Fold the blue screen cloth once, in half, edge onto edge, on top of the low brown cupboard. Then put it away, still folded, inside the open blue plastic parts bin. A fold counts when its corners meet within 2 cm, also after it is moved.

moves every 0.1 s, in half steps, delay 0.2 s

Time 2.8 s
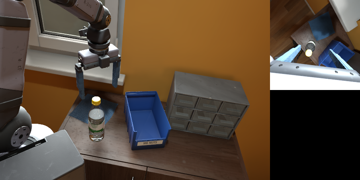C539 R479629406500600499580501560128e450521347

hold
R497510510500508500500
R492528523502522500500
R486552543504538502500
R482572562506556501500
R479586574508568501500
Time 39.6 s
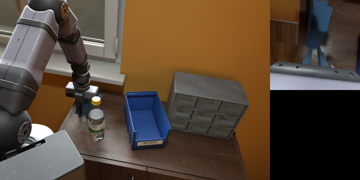C539 R459683423500600501599500486023e452547385

R498508498498500500497
hold
R498508498498500500497
hold
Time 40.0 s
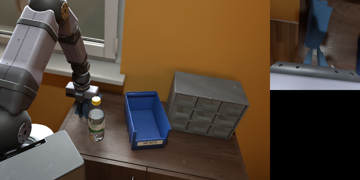C539 R459683423500600501599500485019e452547385

R500508498500498500497
hold
R500506498498500500500
hold
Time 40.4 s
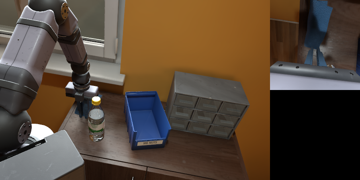C539 R459683423500600501599500486014e452547385

hold
R500500500500500500500
hold
hold
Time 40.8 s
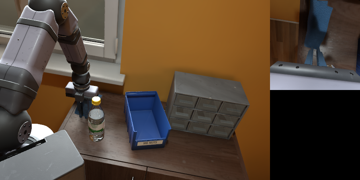C539 R459683423500600501599500486014e452547385

hold
hold
R500486500
R498472502
R490464505498500500500
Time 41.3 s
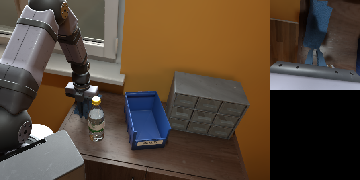C539 R459683423500600501599500486014e452546385

R483466508
R481472510
R483480508
R490488505
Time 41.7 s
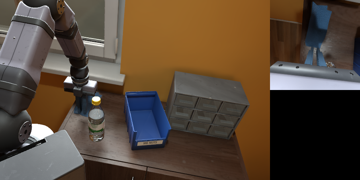C539 R457677424500600500599500486013e450542382

hold
hold
hold
R500502500500500500540
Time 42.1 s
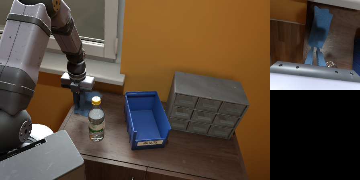C539 R455673425500600500599500486013e449541381

R500500500500500500540
R500500500500500500540
R500500500500500500537
hold
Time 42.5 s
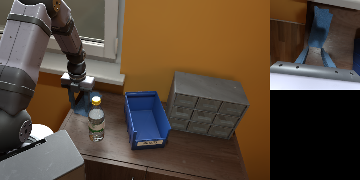C539 R455673426500600500599500486054e449541381

hold
R500506500
R500518498
R500526498
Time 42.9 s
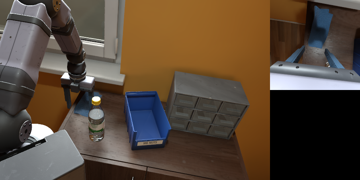C539 R455673425500600500599500486090e449541381

R500526500
R500526498
R500524498
R500522498
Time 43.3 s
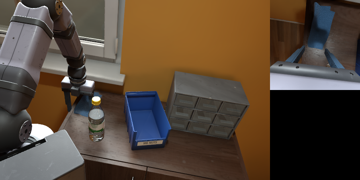C539 R454679425500600500599500486090e449544383

R500520500
R500514500
R500506500
hold
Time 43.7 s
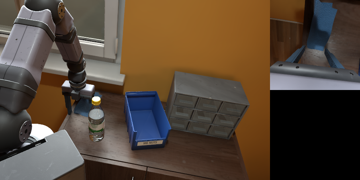C539 R454683425500600500599500486090e449547386

hold
R500502500500500500497
hold
R500502500500500500497
hold
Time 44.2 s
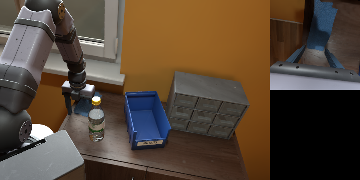C539 R454683425500600500599500486088e449547386

R500502500500500500497
hold
R500502500500500500497
hold
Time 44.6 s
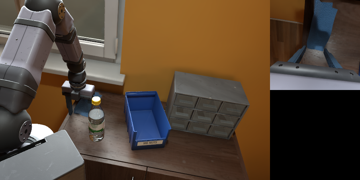C539 R454683425500600500599500486082e449547386

R500502500500500500497
hold
R500502500500500500497
hold
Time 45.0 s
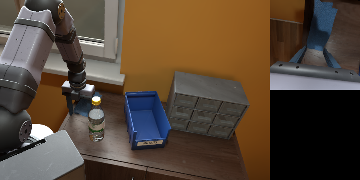C539 R454683425500600500599500486076e449547386

R500502500500500500497
hold
R500502500500500500497
hold
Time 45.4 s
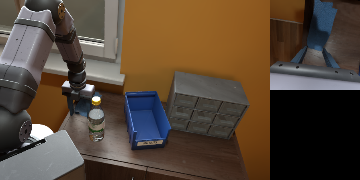C539 R454683425500600499599500486070e449547386

R500502500500500500497
hold
R500502500500500500497
hold
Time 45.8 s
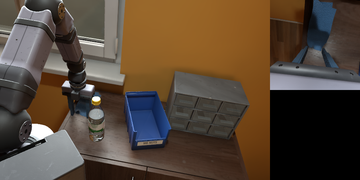C539 R454683425500600499599500486064e449547386

R500502500500500500497
hold
R500502500500500500497
hold
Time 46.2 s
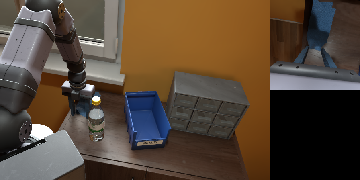C539 R454683425500600499599500486058e449547386

R500502500502500500497
hold
R500502500500500500497
hold
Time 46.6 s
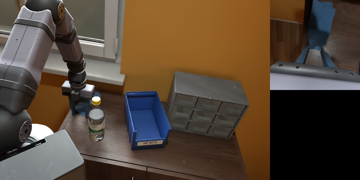C539 R454683425500600500599500486052e449547386

R500502500500500500497
hold
hold
hold
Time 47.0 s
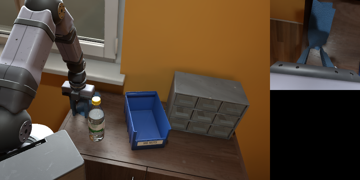C539 R454683425500600500599500486046e449547386

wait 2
R500502500500500500497
hold
R500502500500500500497
hold
R500502500500500500497
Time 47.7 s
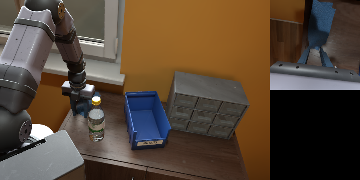C539 R454683425500600500599500486041e449547386

hold
R500502500500500500497
hold
R500502500500500500497
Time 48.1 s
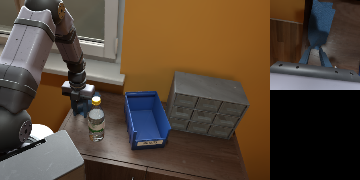C539 R454683425500600500599500486035e449547386

hold
R500502500500500500497
hold
R500502500500500500497
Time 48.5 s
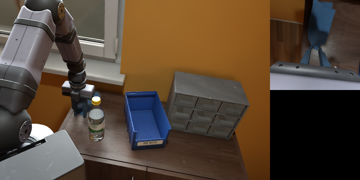C539 R454683425500600500599500486029e449547386

hold
R500502500500500500497
hold
hold
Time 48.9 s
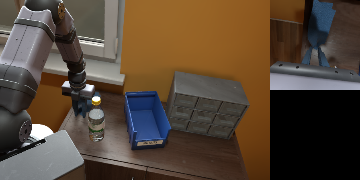C539 R454683425500600500599500486026e449547386

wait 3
R500502500500500500490
R500502500500500500490
R500502500500500500492
R500502500500500500493
hold
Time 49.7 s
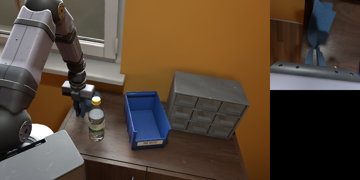C539 R454683425500600500599500486014e449547386

R500502500500500500495
hold
hold
hold
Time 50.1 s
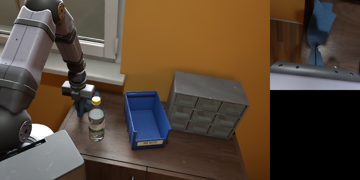C539 R454683425500600500599500486002e449547386

hold
R496484500500498500500
R494464501500496500500
R492450503500496500500
R490448503500494500500
R488448503500492500500
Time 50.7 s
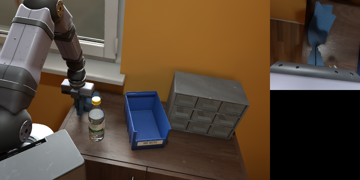C539 R454680425500600500599500487002e449545384

R488444503500492500500
R484434503500490500500
R478424504498486500500
R474418504498484500500
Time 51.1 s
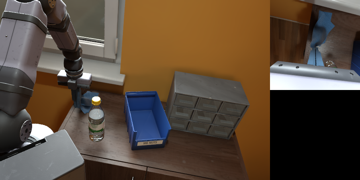C539 R452668426500600500600500492002e446538378

R472416507500484500500
R470416507500482502500
R469416509498482502500
R465420513498482500500
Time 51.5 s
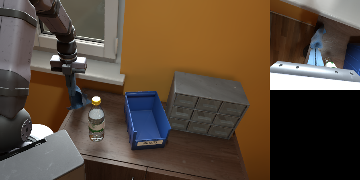C539 R446650427501600500600499503002e443530369

R459424518500480500500
R454430520500478500500
R454436520500480500500
R461450518500484500500
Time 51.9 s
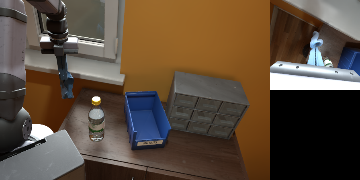C539 R439633429500600500598500518002e440526362

R473466512500488502500
R487484507
R496496502500498500500
hold
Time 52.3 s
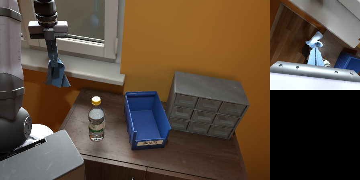C539 R430621433500600500595500530002e437526361

hold
hold
hold
hold
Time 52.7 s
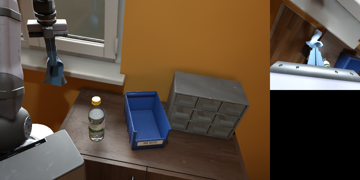C539 R430621433500600500595500531002e437526361

hold
hold
hold
hold
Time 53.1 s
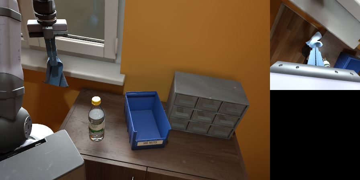C539 R430621433500600500595500531002e437526361

hold
hold
hold
hold
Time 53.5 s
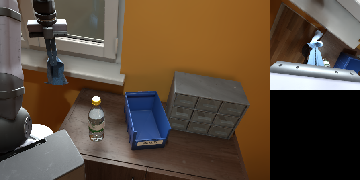C539 R430621433500600500595500530002e437526361

hold
hold
hold
hold
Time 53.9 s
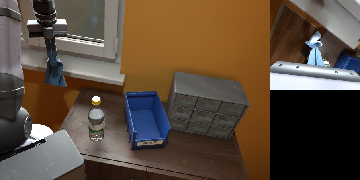C539 R430621433500600500595500530002e437526361

hold
hold
hold
hold
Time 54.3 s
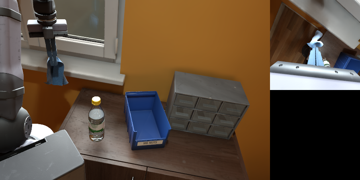C539 R430621433500600500595500530002e437526361

hold
hold
hold
hold
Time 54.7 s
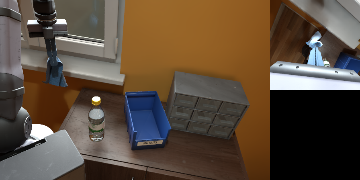C539 R430621433500600500595500530002e437526361

hold
hold
hold
hold
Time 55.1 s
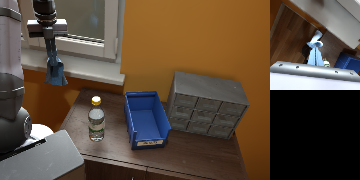C539 R430621433500600500595500530002e437526361

hold
hold
hold
hold
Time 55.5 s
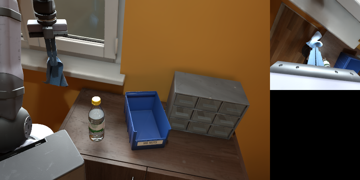C539 R430621433500600500595500530002e437526361

hold
hold
hold
hold
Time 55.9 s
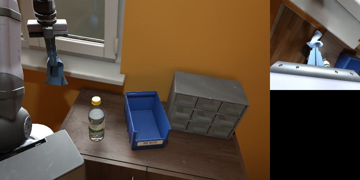C539 R430621433500600500595500530002e437526361

hold
hold
hold
hold
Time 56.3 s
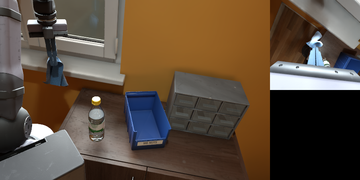C539 R430621433500600500595500530002e437526361

hold
hold
hold
R516508495500484500500
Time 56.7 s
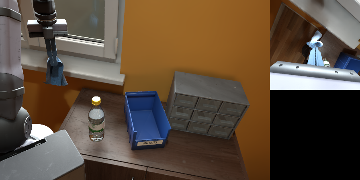C539 R430621433500600500595500530002e437526361

R535516489500466500500
R555522483500448500500
R568528480500436498500
R574532477500430498500
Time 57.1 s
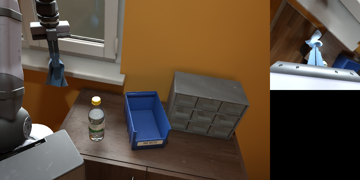C539 R433623432500600500591500542002e438525361

R574534477500430498500
R563538482500436500500
R551544487500446500500
R541550492500454498500
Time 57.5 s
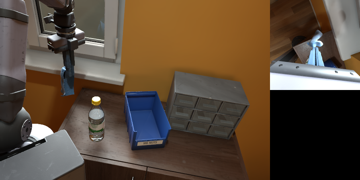C539 R449629427500600500559500580002e443525360

R536554495502460498500
R534548503502468498500
R537540511500474498500
R538530521500484500500
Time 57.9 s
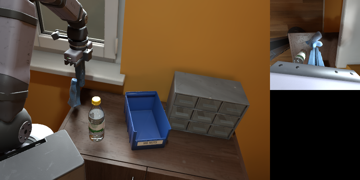C539 R458640425500600500527501596002e447527363

R537520529500494500500
R535514531
R537512533
R537510535
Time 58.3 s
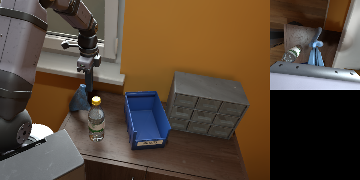C539 R466647430500600499515501599002e452532370

R535510533
R531510529
R524508524
R515504515
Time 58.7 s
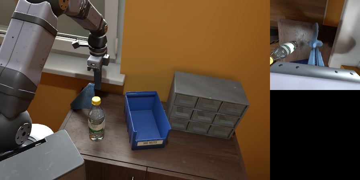C539 R474649437500600499515501599002e456538376

R506500503502498500500
R500500498
hold
hold
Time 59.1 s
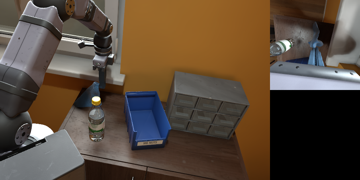C539 R478650440500600500514500599002e458541378

hold
hold
hold
hold
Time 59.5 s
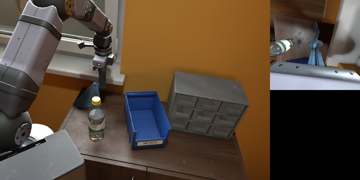C539 R478651440500600500514500599002e458541378

hold
hold
hold
hold
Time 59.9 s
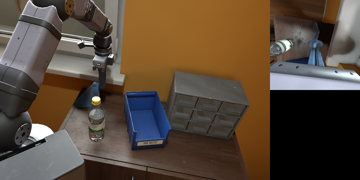C539 R478650440500600500514500599002e458541378

R502514504
R504530504
R505536493
R504530482
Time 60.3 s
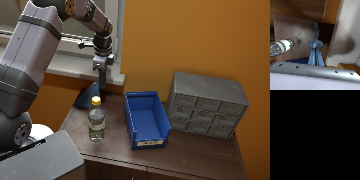C539 R478651441500600500514500599002e458541379

R501524470
R501516464
R500512460
R500508460
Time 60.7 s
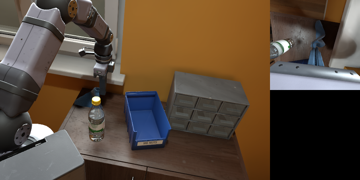C539 R478658437500600500514500599002e459542379

R501506464
R501506470
R500504482
hold
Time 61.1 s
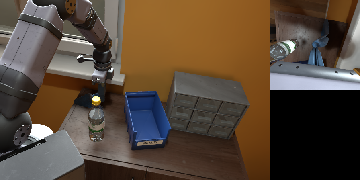C539 R479660429500600500514500599002e459539375

hold
hold
hold
R493482511500502500500
R484462522500504500500
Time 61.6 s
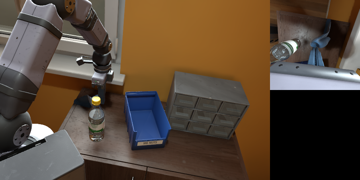C539 R479661426500600500514500599002e459538374

R475444532500506500500
R465434537500508500500
R449436535500508500500
R432446528500510500500
